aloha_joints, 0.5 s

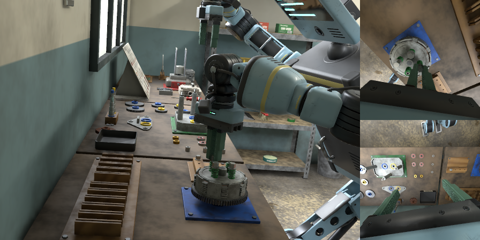R joints 169 49 -97 93 -59 114 -131, 458 -296 362, 0 0 -100, 0 100 0, 110. L joints 126 32 -80 86 91 -100 -94, 583 175 123, 0 -2 -100, 53 -85 2, 12. Torso joints 289. Base. Camera 946 1064 434, -28 -93 -24, -96 27 8
[2.192, 0.567, -1.397, 1.505, 1.584, -1.739, -1.645, 0.11, 2.942, 0.855, -1.691, 1.616, -1.021, 1.998, -2.290, 1.00, 0.289, 0.000, 0.000, 0.000]

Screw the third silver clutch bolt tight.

[2.199, 0.567, -1.401, 1.505, 1.584, -1.740, -1.020, 0.22, 2.942, 0.855, -1.691, 1.615, -1.021, 1.998, -2.290, 1.00, 0.289, 0.000, 0.000, 0.000]
